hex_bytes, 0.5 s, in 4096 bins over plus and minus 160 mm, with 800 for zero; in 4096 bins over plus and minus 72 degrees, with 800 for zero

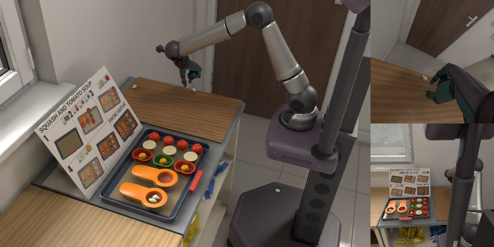R 23 989 1510, -1 100 -1, 62 1 78, 8, tips 15 30 125, 15 63 126, 6 44 74, -10 40 66, -21 40 59. Base. Camera 1080, 1 63 78, 100 -1 0

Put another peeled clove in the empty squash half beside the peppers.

85B9D68527F3802948EB6800800800800800800800800800800800800800800800800800800
